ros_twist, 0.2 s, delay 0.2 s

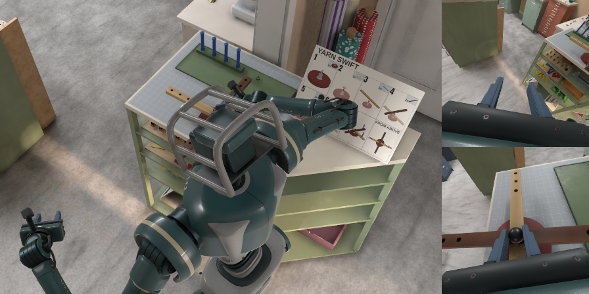R 423 -395 93, 74 20 -64, 27 -96 1, 27. L 449 326 224, 64 -52 -56, -64 -77 -1, 46. Base. Camera -410 543 1598, 38 -44 -81, -75 -66 1

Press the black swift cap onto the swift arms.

right_twist: {linear: {x: 0.000, y: 0.000, z: -0.008}, angular: {x: 0.00, y: 0.00, z: 0.00}}
right_gripper: {position: 0.042}
left_twist: {linear: {x: 0.000, y: 0.000, z: 0.000}, angular: {x: 0.00, y: 0.00, z: 0.00}}
left_gripper: {position: 0.046}
cmd_vel: {linear: {x: 0.000, y: 0.000}, angular: {z: 0.00}}
